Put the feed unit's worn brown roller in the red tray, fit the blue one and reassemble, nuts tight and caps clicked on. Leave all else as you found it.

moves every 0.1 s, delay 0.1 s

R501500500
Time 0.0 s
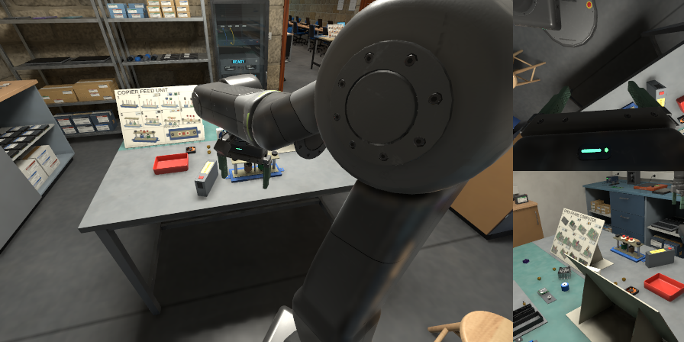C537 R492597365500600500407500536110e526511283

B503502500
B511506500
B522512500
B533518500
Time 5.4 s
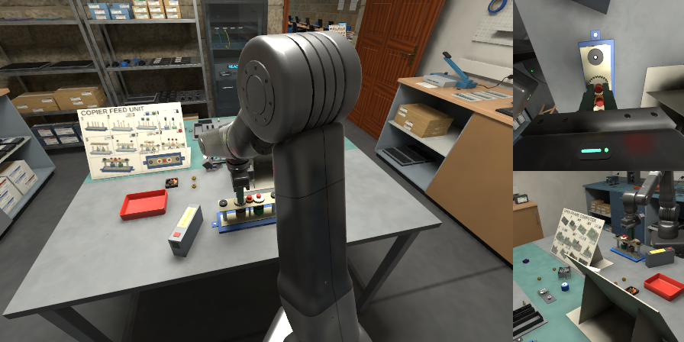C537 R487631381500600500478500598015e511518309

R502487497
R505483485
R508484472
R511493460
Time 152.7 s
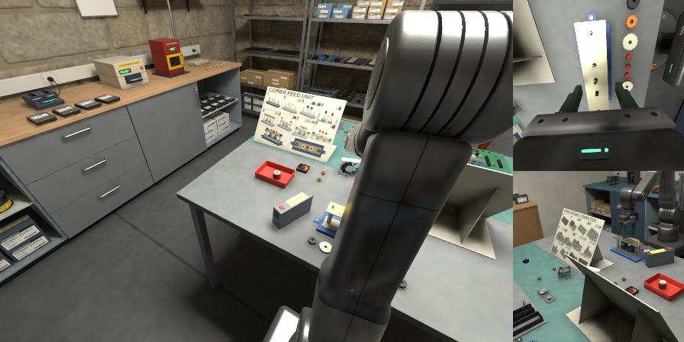C537 R578626362500600500447500415051e538514298

R450499492
R449504491
R454515492
R464530494
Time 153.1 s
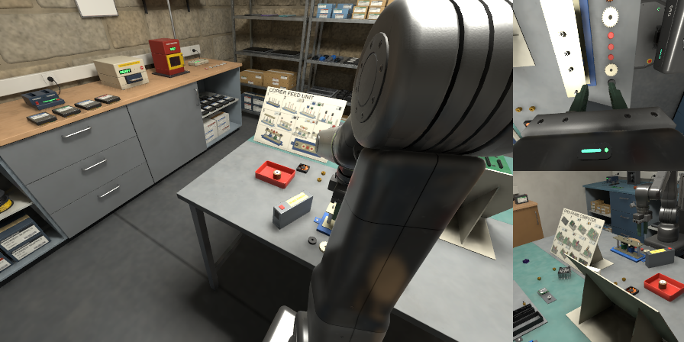C537 R558626359501600500447500415038e532512290

R476539496500501501500
R487540498
R494533499
R498524499
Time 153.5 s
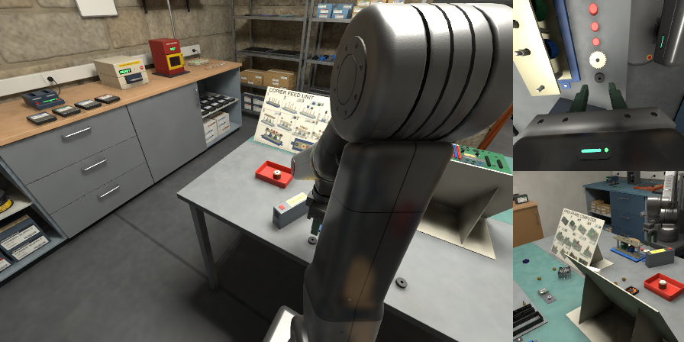C537 R546641358500600500446500416038e530513298

R500514499
R500506499
hold
hold
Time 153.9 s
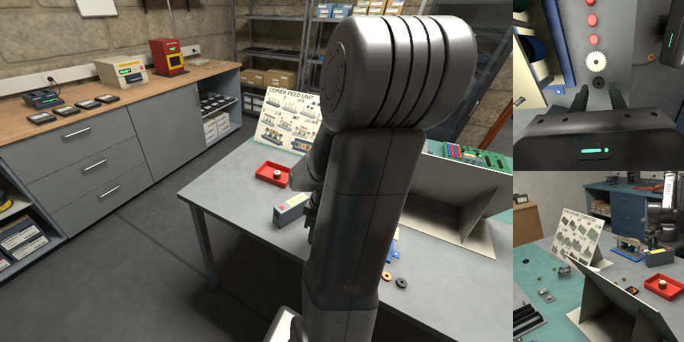C537 R546648358500600500446500416038e530515305

hold
R500512500
R500524500500500500462
R501520500
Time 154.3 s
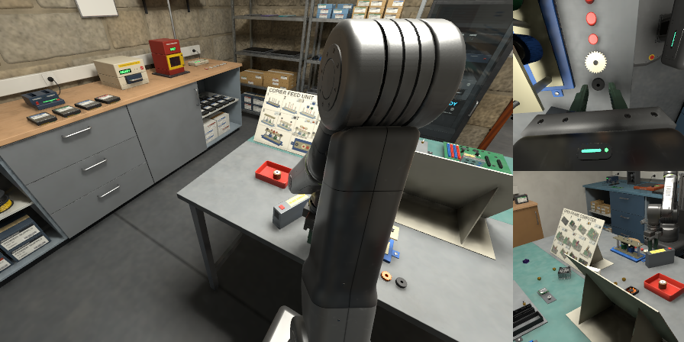C537 R546652358500600500446500416038e530516307

R501508499
hold
R500500499
hold
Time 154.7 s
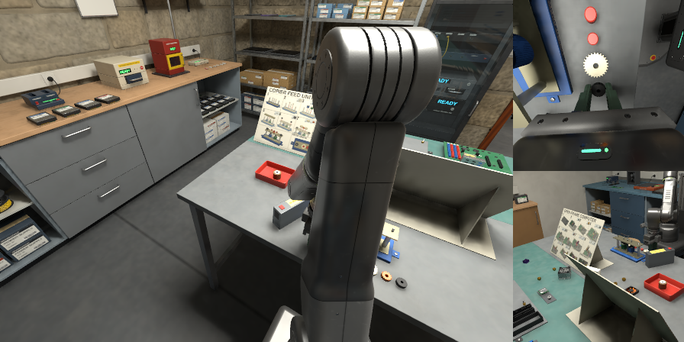C537 R546655358500600500446500416025e530517312

hold
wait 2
R500488499
R500475499
R501463500
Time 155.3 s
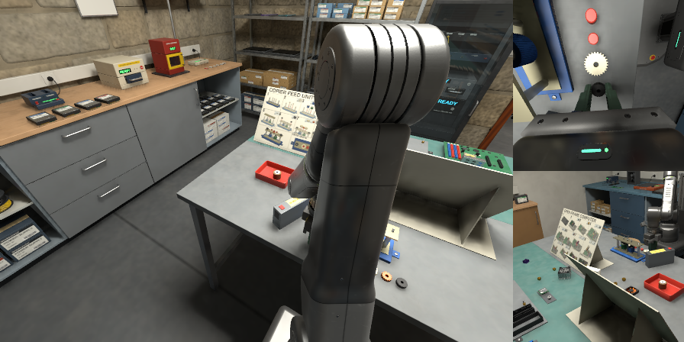C537 R546652357500600500446500416025e530517310

R502456501
R506452505
R512455511
R521467521
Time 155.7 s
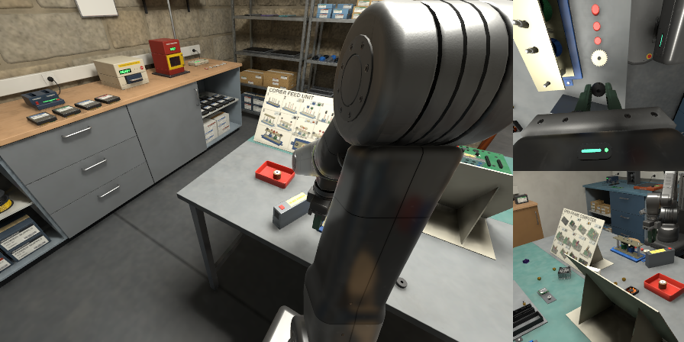C537 R548633359500600501446500416025e531512294

R529481529
R530494530
R526502525
R518508517
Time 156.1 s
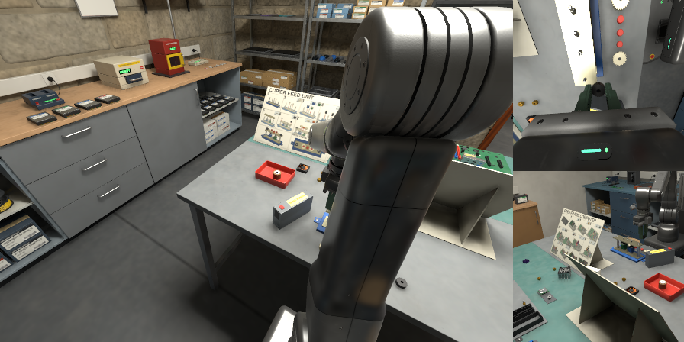C537 R559626371499600500446500416025e533513298

R510509509
R504505504
hold
R500500499
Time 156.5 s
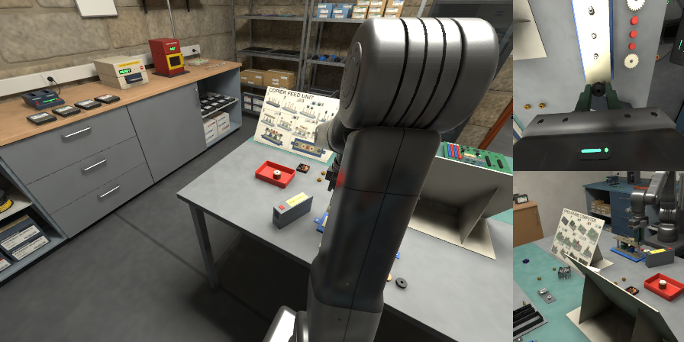C537 R563629375500600500446500416025e535515305

hold
R500500499
R500502499
R500505499
R500506499
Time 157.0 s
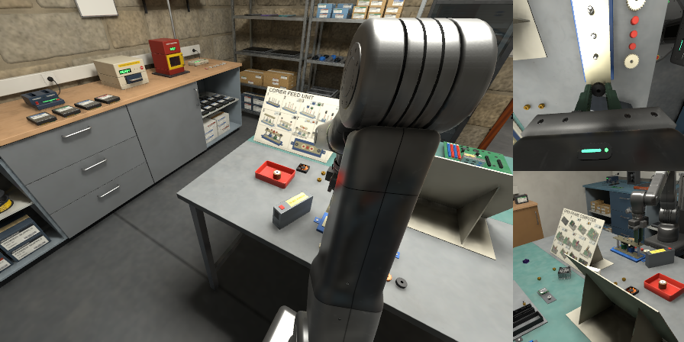C537 R563630375500600500446500416025e535515306

R500505499
R500505499
R500505499
hold
